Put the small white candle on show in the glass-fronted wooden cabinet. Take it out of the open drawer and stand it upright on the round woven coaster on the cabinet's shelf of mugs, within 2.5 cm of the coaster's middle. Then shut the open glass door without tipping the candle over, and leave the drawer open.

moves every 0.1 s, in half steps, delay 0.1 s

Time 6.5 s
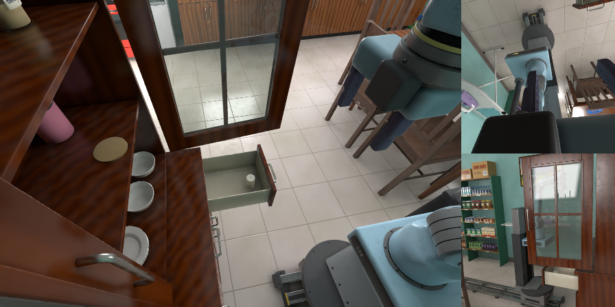C552 R546555292500600500481500598072e624528287

hold
B504500494
B513500480
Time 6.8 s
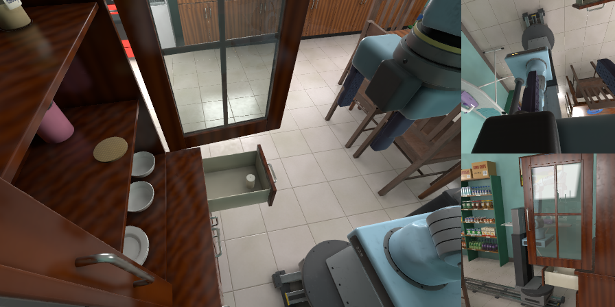C552 R546555292500600500481500598072e624528287

B526500463
B537501448
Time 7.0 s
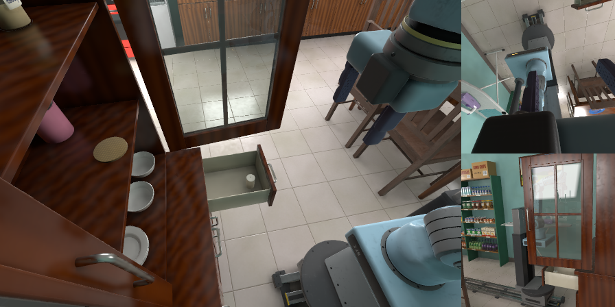C552 R542555296499600500486500599072e619528287

B542502440
B541504440
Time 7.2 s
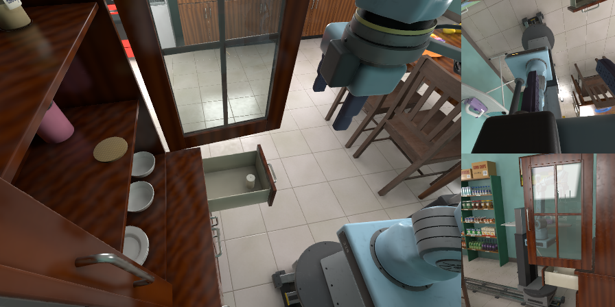C552 R533555304500600500495500600072e610528287

B537506446
B528505459
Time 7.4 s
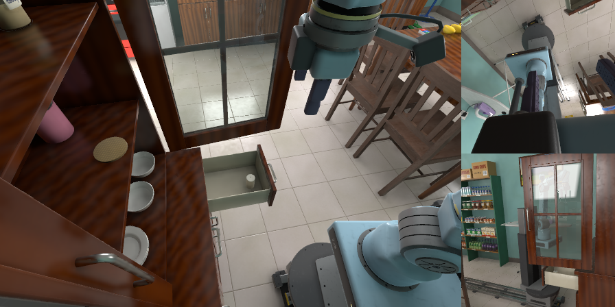C552 R528555309500600500502500600072e605528287

B516503476
hold
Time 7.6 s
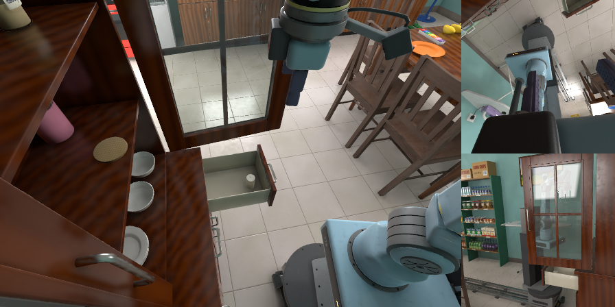C552 R523555314500600500508500600072e599528288

hold
hold
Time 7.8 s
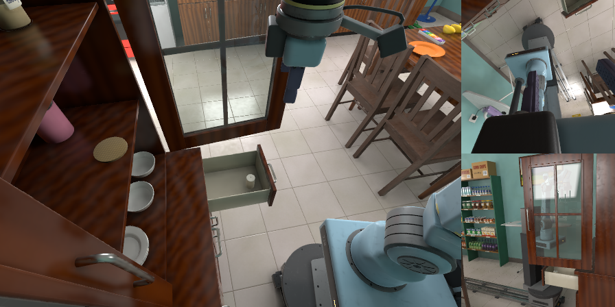C552 R524555314500600500508500600072e597528288

hold
hold
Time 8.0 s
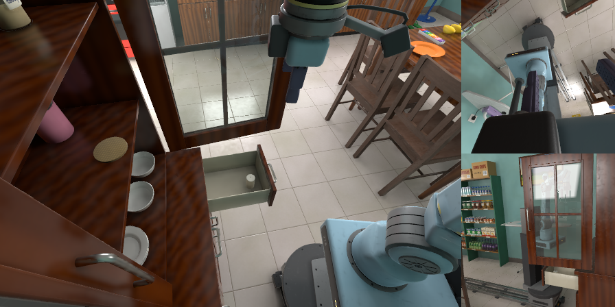C552 R524555314500600500508500600072e598528288

hold
hold
R499512506500508500500
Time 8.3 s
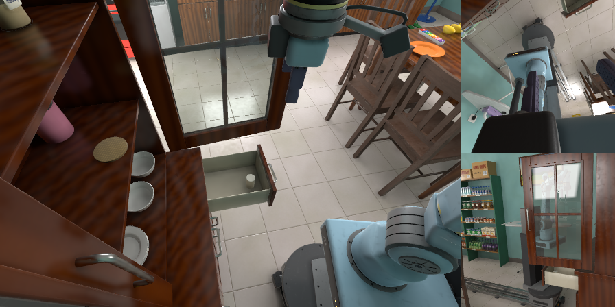C552 R524555314500600500508500600072e598528288

R500524512502516500500
R499536520504526497500
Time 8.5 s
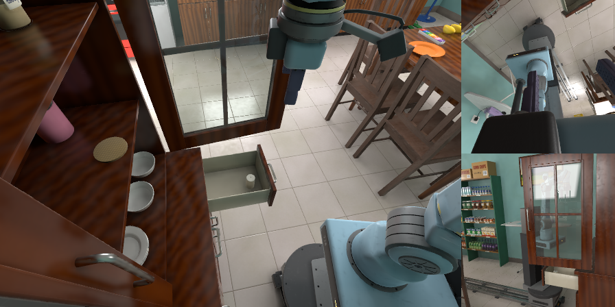C552 R524557315500600500512500599072e598528288

R499544522504534497500
R497548525504536497500
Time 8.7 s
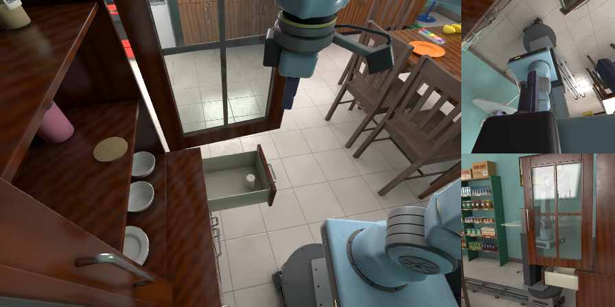C552 R524561317501600501523499597072e598528288

R500548526506536497500
R499550524506536499500
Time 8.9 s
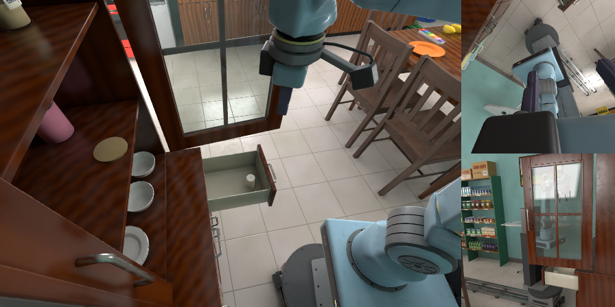C552 R523567320502600503537497593072e597528288

R499550524506536499500
R499548524504538497500
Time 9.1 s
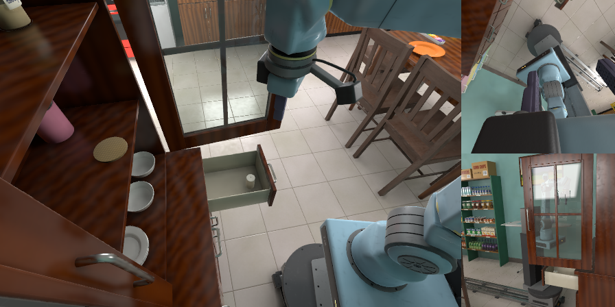C552 R523572323503600504549495587072e597528289

R498548527504538497500
R498550527506536499500
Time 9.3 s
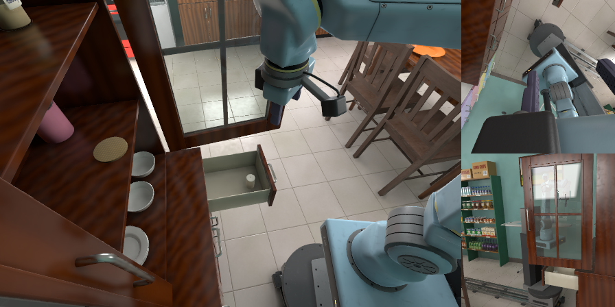C552 R523578326505600505562493578072e596528290

R497550525506536499500
R497552525506538497500
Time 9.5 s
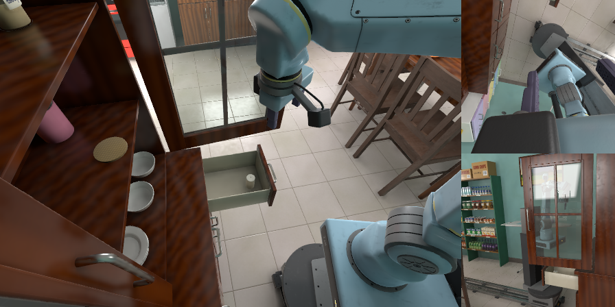C552 R523583328506600506572491569072e594528291

R498550527506536497500
R498554527506538499500
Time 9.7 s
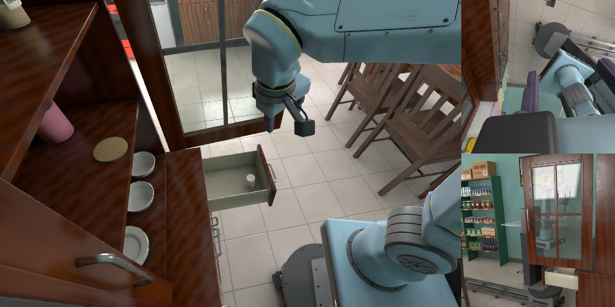C552 R523589331508599507581489558072e592529292

R498552527506538499500
R498554527506536499500
